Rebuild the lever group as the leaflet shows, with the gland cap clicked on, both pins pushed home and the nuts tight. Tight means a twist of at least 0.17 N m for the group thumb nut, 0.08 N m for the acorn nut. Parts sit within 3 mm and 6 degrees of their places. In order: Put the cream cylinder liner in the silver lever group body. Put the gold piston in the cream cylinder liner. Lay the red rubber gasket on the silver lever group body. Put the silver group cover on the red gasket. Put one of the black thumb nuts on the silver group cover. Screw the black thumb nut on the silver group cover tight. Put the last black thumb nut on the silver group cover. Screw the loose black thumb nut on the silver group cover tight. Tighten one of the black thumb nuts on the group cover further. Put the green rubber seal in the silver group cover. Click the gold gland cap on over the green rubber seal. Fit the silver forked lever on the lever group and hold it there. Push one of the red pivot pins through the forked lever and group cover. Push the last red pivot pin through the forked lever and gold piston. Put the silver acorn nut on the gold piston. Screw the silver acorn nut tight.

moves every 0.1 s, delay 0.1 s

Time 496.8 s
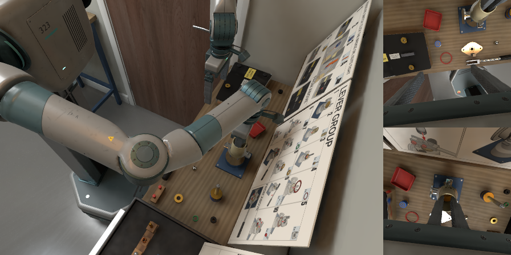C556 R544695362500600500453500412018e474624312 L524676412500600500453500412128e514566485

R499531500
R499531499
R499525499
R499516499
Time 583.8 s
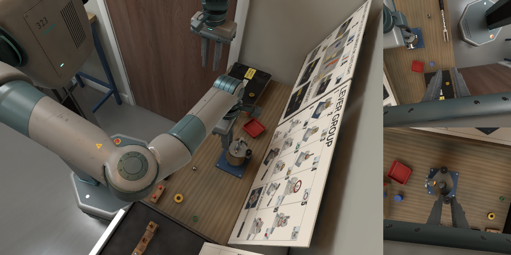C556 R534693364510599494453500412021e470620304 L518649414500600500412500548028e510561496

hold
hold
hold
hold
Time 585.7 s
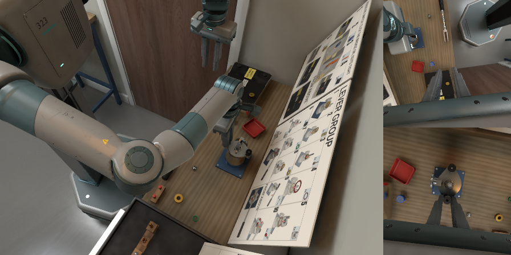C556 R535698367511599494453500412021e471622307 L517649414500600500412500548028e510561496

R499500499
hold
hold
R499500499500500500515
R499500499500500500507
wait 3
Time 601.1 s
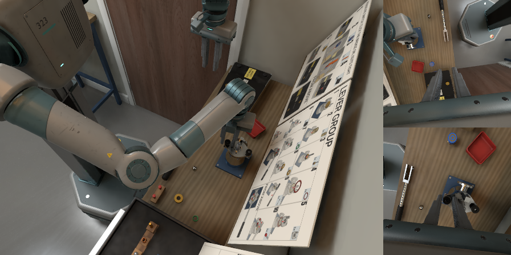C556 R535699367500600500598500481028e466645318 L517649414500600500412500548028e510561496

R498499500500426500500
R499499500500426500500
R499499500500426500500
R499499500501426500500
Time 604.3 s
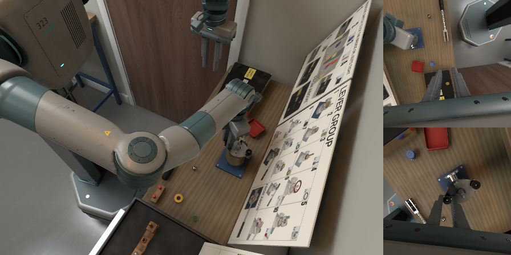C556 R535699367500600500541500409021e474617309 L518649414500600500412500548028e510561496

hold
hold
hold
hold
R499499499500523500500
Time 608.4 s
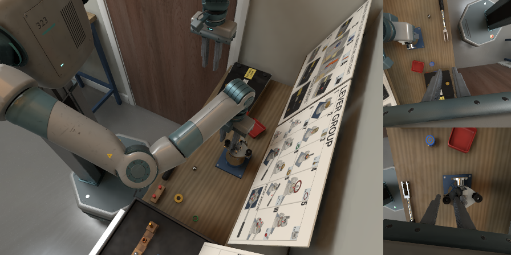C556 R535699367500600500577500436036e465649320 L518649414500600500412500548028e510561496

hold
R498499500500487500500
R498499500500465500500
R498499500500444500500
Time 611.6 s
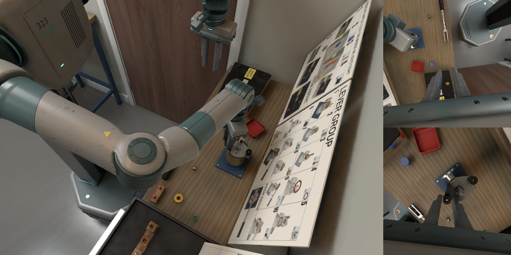C556 R535699367500600500532500405028e473618309 L517649414500600500412500548028e510561496

hold
hold
hold
R499499500500500500491
hold
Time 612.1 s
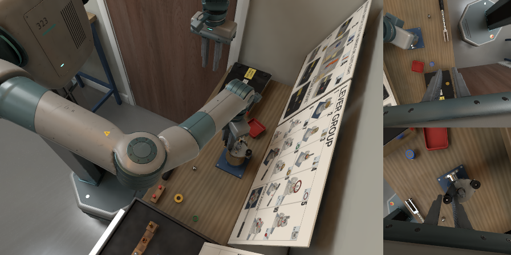C556 R535699367500600500541500409028e474617309 L517649414500600500412500548028e510561496

R499499499500500500491
hold
hold
hold
R499499499500523500500
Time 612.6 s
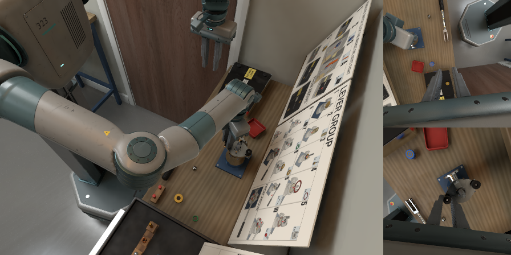C556 R535699367500600500541500409021e474617309 L517649414500600500412500547028e510561496

R499499499500546500500
R499499499500565500500
R499499499500572500500e498513503
R499499499500574500500
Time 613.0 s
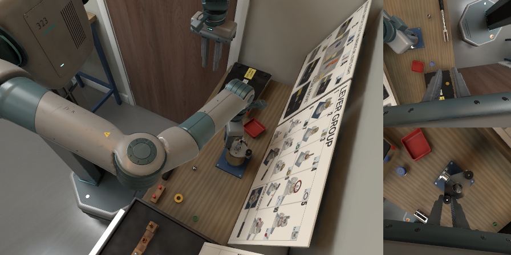C556 R535699367500600500494500400021e473618309 L517649414500600500412500547028e510561496

R499499499500575500500
R499499499500574500500
R499499499500574500500
R499499499500574500500
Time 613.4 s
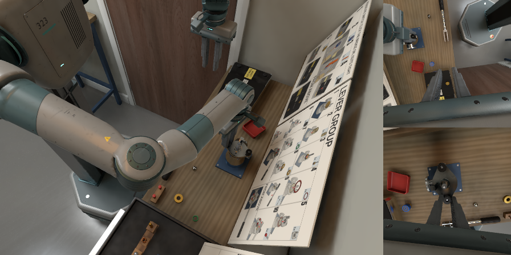C556 R535699367500600500422500437021e472622309 L517649414500600500412500547028e510561496

R499499499500575500500
R499499499500574500500
R499499499500574500500
R499499499500574500500
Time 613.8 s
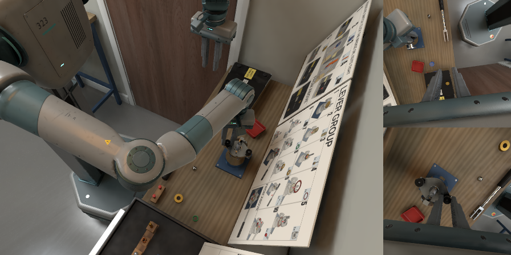C556 R535699367500600500401500515021e472625310 L517649414500600500412500548028e510561496

R499499499500574500500
R498499499500574500500
R498499499500574500500
R498499499501575500500e496517506
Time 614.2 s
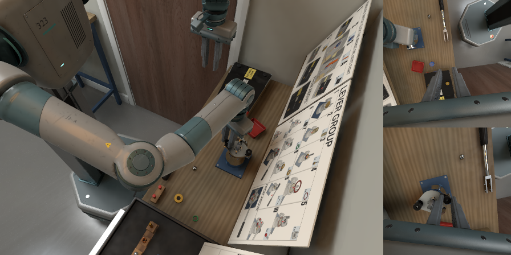C556 R535699367500600500444500583021e471629311 L518649414500600500412500548028e510561496

R498498499501574500500
R498498499501574500500
R498498499500574500500
R498498499500574500500
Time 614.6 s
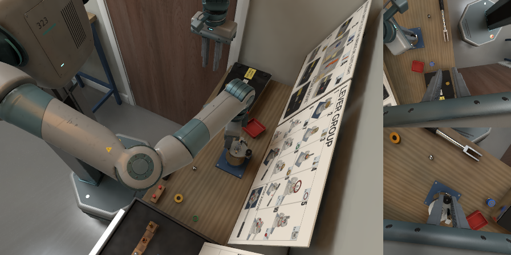C556 R535699367500600500524500597021e470634312 L518649414500600500412500547028e510561496

R498498499500574500500
R498498499500574500500
R499498500500574500500
R499498500500574500500e496519514
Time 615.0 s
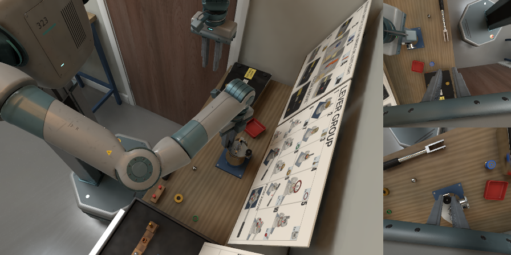C556 R535699367500600500588500548021e468639314 L518649414500600500412500548028e510561496

R499498500500574500500
R499498500500574500500
R499498500500571500500
R499498499500552500500
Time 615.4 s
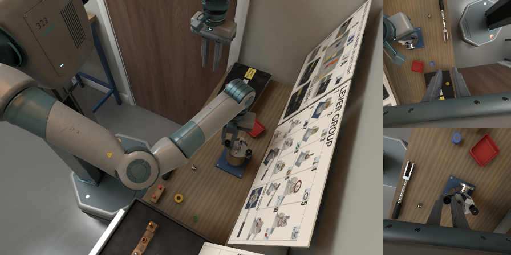C556 R535699367500600500595500468021e466645318 L517649414500600500412500548028e510561496

hold
hold
hold
hold
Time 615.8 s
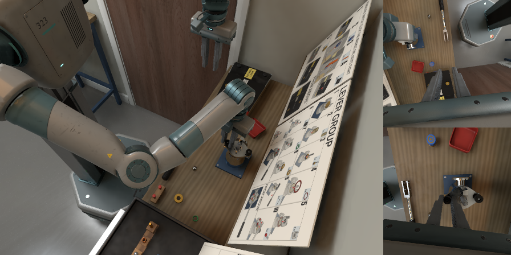C556 R535699367500600500578500437021e465649320 L517649414500600500412500548028e510561496

hold
R499498500500500500514
R499498500500500499507
hold
R498500500500499500500
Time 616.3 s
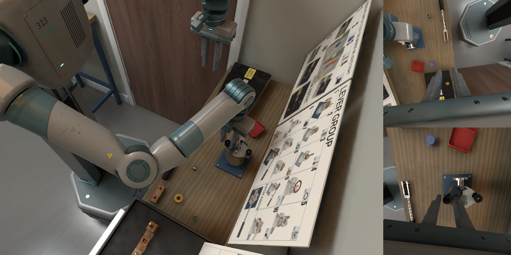C556 R535699367500600500577500437028e465648320 L518649414500600500412500548028e510561496

R498500499500488500500
R499499499500467500500
R499499499500448500500
R499499500500436500500
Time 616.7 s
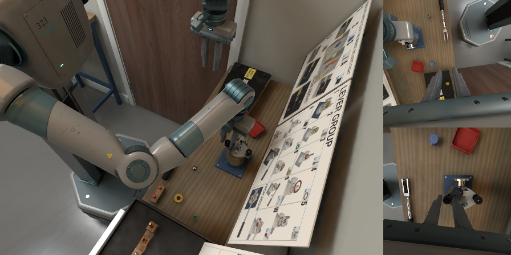C556 R535699367500600500584500446028e466648319 L517649414500600500412500548028e510561496

R498499499500433500500
R498499500500431500500
R499499500500431500500
R498499500500431500500
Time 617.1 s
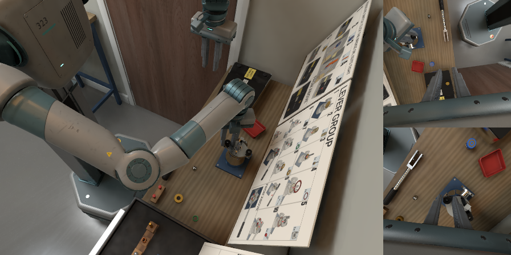C556 R535699367500600500599500516028e467642316 L518649414500600500412500548028e510561496

R499499500501431500500
R498499499501431500500e504487495
R499499499500431500500
R499499499500431500500
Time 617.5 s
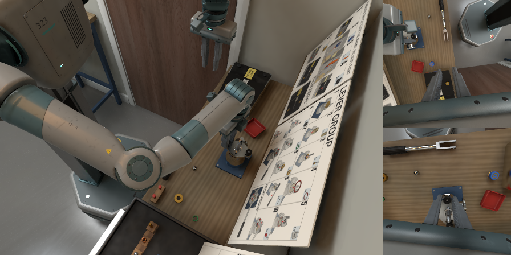C556 R535699367500600500559500580028e469636313 L517649414500600500412500548028e510561496

R499498500500431500500
R498499500500431500500
R498499500500431500500
R499499499500431500500
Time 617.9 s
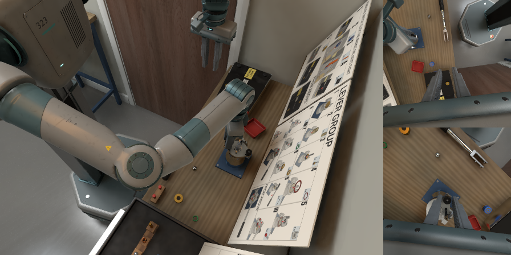C556 R535699367500600500486500599028e470632311 L517649414500600500412500547028e510561496

R499498499501431500500
R499498499501431500500
R498499500500442500500
R499499500500463500500
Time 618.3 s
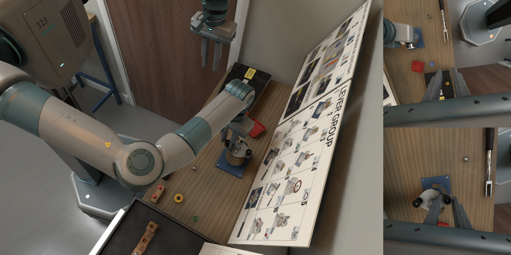C556 R535699367500600500421500561028e471627310 L517649414500600500412500548028e510561496

hold
hold
hold
hold
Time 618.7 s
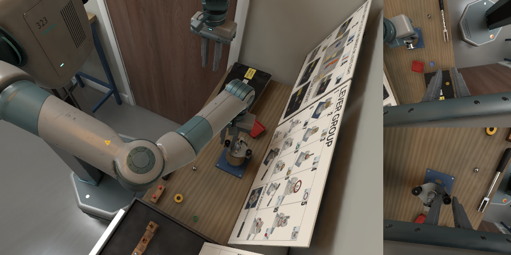C556 R535699367500600500406500533028e472626310 L517649414500600500412500548028e510561496

R498498500500500500491
hold
R499499500500500500491
hold
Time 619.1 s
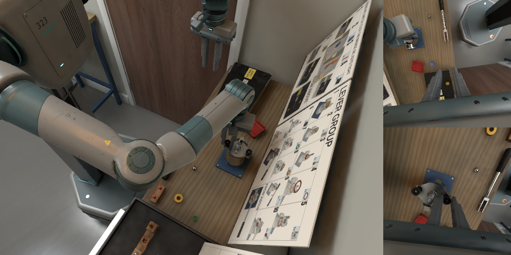C556 R535699367500600500406500533021e472626310 L517649414500600500412500548028e510561496

hold
hold
R499499500500521500500
R499499500500543500500e498511504
R499499500500561500500
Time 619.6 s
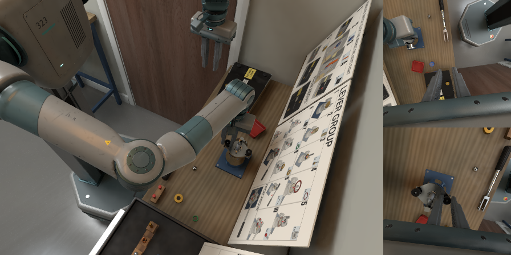C556 R535699367500600500409500542020e472626310 L517649414500600500412500548028e510561496

R499498500500567500500
R499498500500569500500
R499498500500569500500
R499498500500569500500
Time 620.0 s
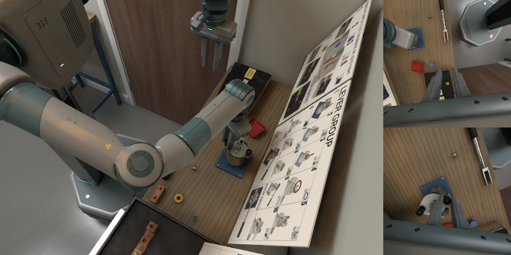C556 R535699367499600500461500592020e471630311 L517649414500600500412500548028e510561496

R499498499500569500500
R499498499500569499500
R499498499500569499500
R500498499500569499500
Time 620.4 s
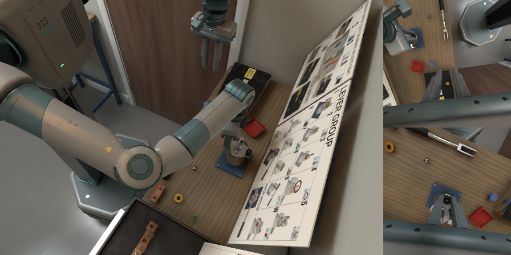C556 R535699367499600500536500593020e469634312 L518649414500600500412500547028e510561496

R499498499500570500500e496518510
R499498499500570500500
R499498499500570500500
R499498499500570500500
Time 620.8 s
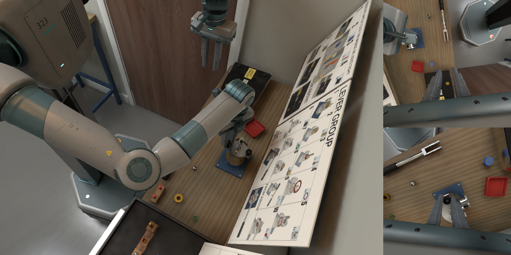C556 R535699367500600500591500541021e468640314 L518649414500600500412500547028e510561496

R499498499500570500500
R499498499500570500500
R499498500500567500500
R499498500500549500500
